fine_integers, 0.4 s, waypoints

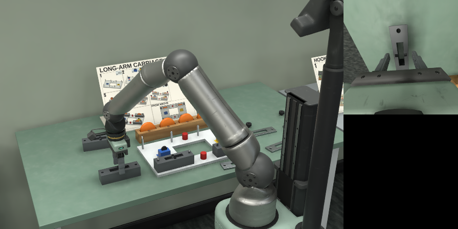R 344 -419 52, 0 0 -100, -2 -100 0, 62. Base. Camera 704 950 959, -35 -82 -45, -92 40 -3
34419,-41926,5205,-31408,313,36,6193,0,0,0

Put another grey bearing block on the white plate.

34467,-41843,2681,-31411,305,21,6193,-23,1,0
